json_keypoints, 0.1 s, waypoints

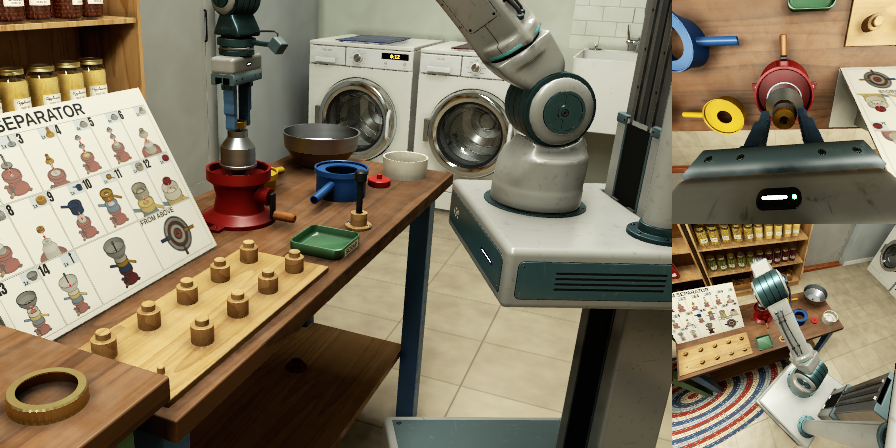R 553 -213 194, 0 0 -100, 41 91 -1, 40. Base. Camera 452 1053 451, -7 -94 -34, -100 6 3
{"arm": {"points": [553.1, -212.8, 314.1, 540.6, -240.9, 194.2, 565.0, -185.9, 193.9]}, "base": [0.0, 0.0, 0.000]}

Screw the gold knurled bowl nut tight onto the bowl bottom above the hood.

{"arm": {"points": [554.0, -210.8, 316.5, 558.8, -240.8, 196.6, 547.6, -181.8, 196.4]}, "base": [0.2, 0.0, -0.001]}
